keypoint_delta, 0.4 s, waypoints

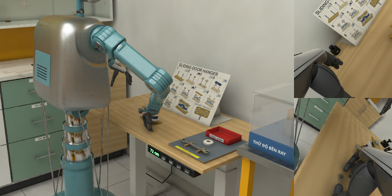R 3 751 1803, 0 100 -1, -29 1 96, 22, tips 17 20 107, 17 70 108, 6 44 71. L -160 606 2174, 0 100 0, -96 0 -28, 96, tips 15 12 123, 21 -106 124, 4 -106 125. Base. Camera 749, 0 31 95, 100 0 0

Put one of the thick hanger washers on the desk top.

R500414509499501504501501495t500502500i500500500m500500503 L500500500 B500500500
